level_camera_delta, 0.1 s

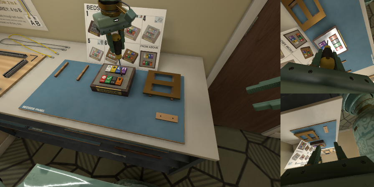R 296 252 184, -69 71 15, -20 1 -98, 44. L -90 263 433, -1 100 3, -83 1 -56, 33. Base. Head 12 52. Camera 473, 0 79 62, 100 0 0

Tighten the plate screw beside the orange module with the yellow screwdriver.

R500500501500500500500 L500505501499557500487 B500500500
